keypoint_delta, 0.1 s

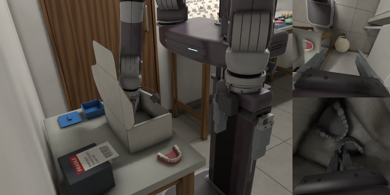R -99 465 694, -13 99 2, -14 0 -99, 15. L 167 324 410, 0 100 0, 46 0 -89, 94. Base. Camera 1346, -4 46 89, 100 8 0

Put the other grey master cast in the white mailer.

R500500500499500495501500506 L500500500 B500500500
